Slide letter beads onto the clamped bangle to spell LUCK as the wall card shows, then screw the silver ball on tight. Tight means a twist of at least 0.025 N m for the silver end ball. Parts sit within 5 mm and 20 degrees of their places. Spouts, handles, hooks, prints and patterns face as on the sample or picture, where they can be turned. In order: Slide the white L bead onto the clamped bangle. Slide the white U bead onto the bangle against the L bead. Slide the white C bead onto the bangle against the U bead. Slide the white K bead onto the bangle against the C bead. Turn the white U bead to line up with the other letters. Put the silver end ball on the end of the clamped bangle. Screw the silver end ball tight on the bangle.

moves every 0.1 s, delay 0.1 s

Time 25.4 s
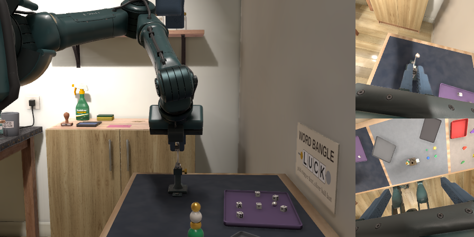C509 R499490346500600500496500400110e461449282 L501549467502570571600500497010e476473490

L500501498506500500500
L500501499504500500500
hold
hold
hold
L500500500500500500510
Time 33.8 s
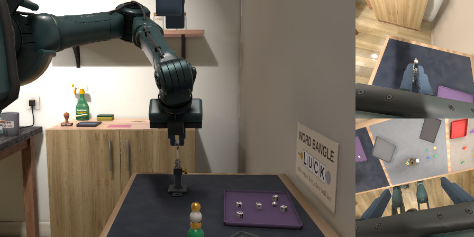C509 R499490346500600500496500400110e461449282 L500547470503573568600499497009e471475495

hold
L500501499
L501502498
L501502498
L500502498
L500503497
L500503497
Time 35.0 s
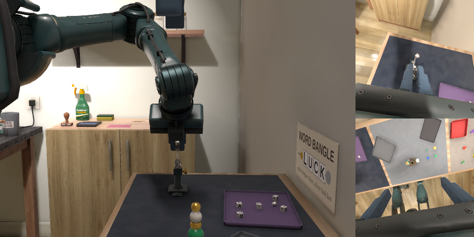C509 R499490346500600500496500400110e461449282 L501549467502573569600500497009e475477492

L500502498507500500500
L500502499506500500500
hold
hold
hold
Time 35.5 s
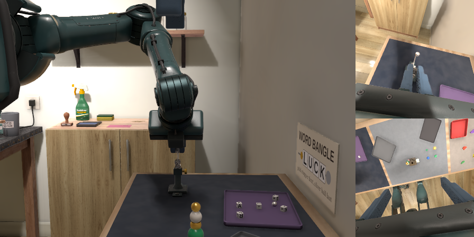C509 R499490346500600500496500400110e461449282 L501550466503565576600499497009e479478487

hold
hold
hold
L500501501
hold
hold
L500501501500500500505
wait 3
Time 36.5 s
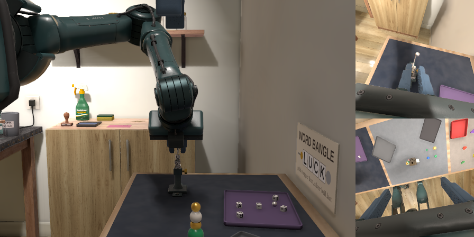C509 R499490346500600500496500400110e461449282 L501550466503565576600499497014e479478487

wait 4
L500499499
hold
hold
hold
L508497493499503504500
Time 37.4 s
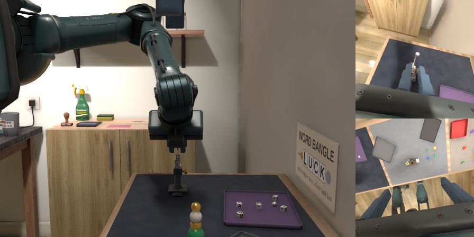C509 R499490346500600500496500400110e461449282 L501550466503565576600499497014e479478487

L516495486498508510500e508493486
L522497483496517519500
L525501484493525526500
L525503486492529529500
L524504487492531529500
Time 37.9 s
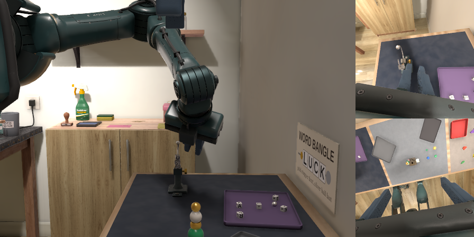C509 R499490346500600500496500400110e461449282 L511549459502572570590529467014e482476482

L521505488492532527500
L520505490492532526500e502498496
L519505490492533525500e502498496
L518504490492534524500e502501497
L517505490492535523500e502502497
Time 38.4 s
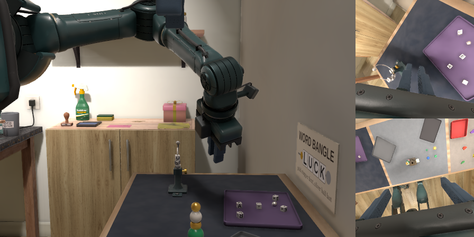C509 R499490346500600500496500400110e461449282 L522551453502583556532553421014e483475479

L517505490492536522500
L517504490492537520500
L516504491492537519500
L515505491492538518500
L515505491492538517500e502503497
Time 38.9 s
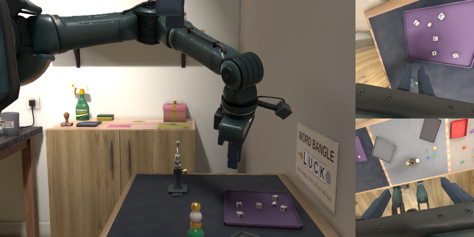C509 R499490346500600500496500400110e461449282 L532554447502591542455538419014e484477478

L515505491492539515500e502502497
L515504490492540514500
L515505490492540513500
L515506491492540512500
L516506492491540510500
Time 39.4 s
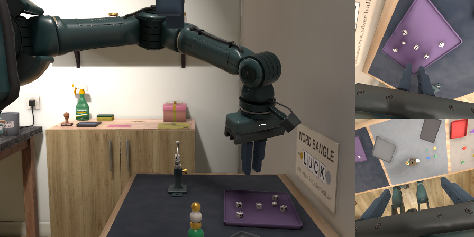C509 R499490346500600500496500400110e461448282 L540557442501597526405509471014e486481476

L516507492491541508500e503508496
L516509491492541507500e504509493
L518509491492541506500e504512492
L518513491491541504500e505515491
L517516492491540503500e504515490
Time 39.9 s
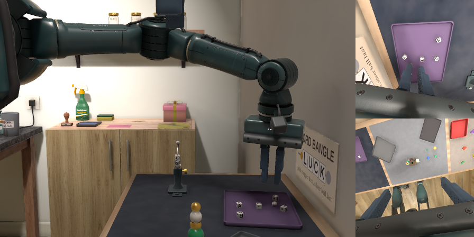C509 R499490346500600500496500400110e461448282 L548560438500599511408496539014e488487473

L513517494494532501500
L508514497496521500500
L502508499498511500500
L500503500
L500500500
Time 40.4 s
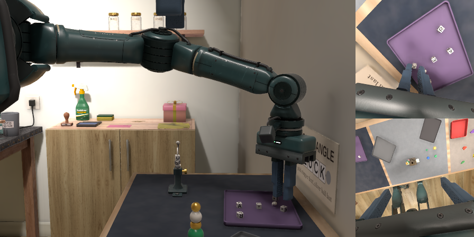C509 R499490346500600500496500400110e461449282 L554568435500600500438500578014e489493469

hold
L500501500
L501504500
L501508501499499500500
L500509501
L500508501
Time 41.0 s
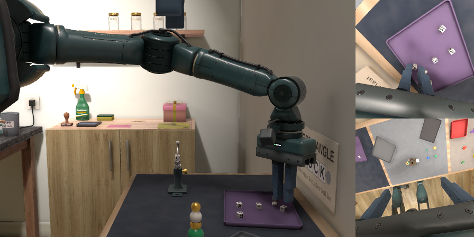C509 R499490346500600500496500400110e461449282 L554570435500600500438500578014e490495469

L500508500
L500508499
L500506500
L501504500
L501503500
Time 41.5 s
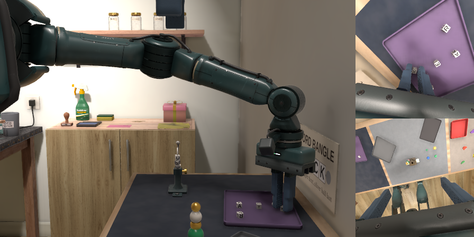C509 R499490346500600500496500400110e461449282 L554574435500600499437501578014e490497468

hold
hold
L499500500500500500494
L499501500
L500501500
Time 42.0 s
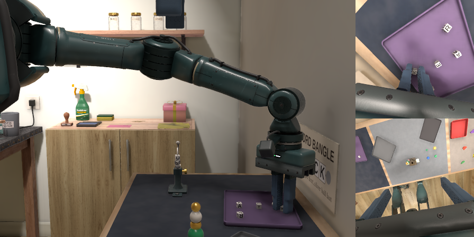C509 R499490346500600500496500400110e461449282 L554575435500600499437501578010e490498468

hold
hold
L500501500500500500497
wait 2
L498490501501495500500
L494478503502489500500
L489470507505476499500e495476515
L483471511507463498500e493474517
